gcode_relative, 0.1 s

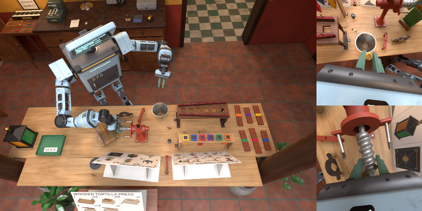R 516 -122 168, 24 23 -94, 81 -59 6, 38. L 455 314 291, 34 -46 -82, -81 -59 0, 19. Base. Camera 1187 -167 1454, -44 26 -86, 58 81 -5

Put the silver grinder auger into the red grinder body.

T1 G91 G1 X0.0 Y0.0 Z0.0 A0.0 B0.0 C0.0 S28.4
T2 G91 G1 X0.0 Y0.0 Z0.0 A0.0 B0.0 C0.0 S0.5
